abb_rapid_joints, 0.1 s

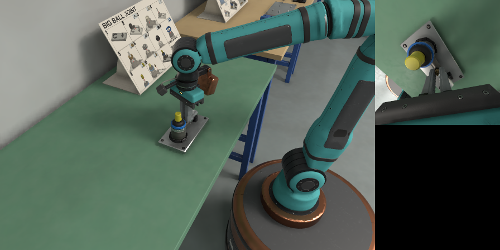R joints -31 -13 121 0 72 135, 444 233 883, 0 0 -100, 97 -24 0, 11. Camera 12 867 1506, 42 -63 -65, -83 -56 1
MoveAbsJ [-31.3,-13.1,120.6,0.0,72.2,135.2], vmax, fine, tool0;
g_MoveTo 11.0;

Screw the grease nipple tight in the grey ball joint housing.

g_MoveTo 22.0;
